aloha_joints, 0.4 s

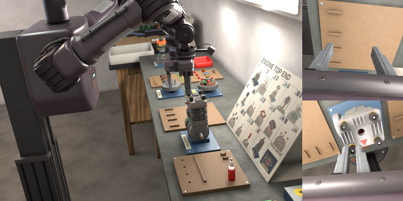R joints 121 6 -112 93 -70 30 9, 454 28 189, 0 0 -100, -21 -98 0, 11. L joints 125 49 -131 112 -70 15 58, 454 255 129, 0 0 -100, 100 1 0, 69. Torso joints 752. Base. Camera 278 -1108 630, 3 93 -38, 99 -8 -11
[2.180, 0.860, -2.281, 1.948, -1.218, 0.270, 1.010, 0.63, 2.111, 0.097, -1.949, 1.626, -1.220, 0.515, 0.164, 0.10, 0.752, 0.000, 0.000, 0.000]

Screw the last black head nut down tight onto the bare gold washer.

[2.174, 0.858, -2.283, 1.945, -1.214, 0.267, 1.010, 0.63, 2.102, 0.097, -1.949, 1.619, -1.222, 0.510, 1.018, 0.00, 0.754, 0.000, 0.000, 0.000]
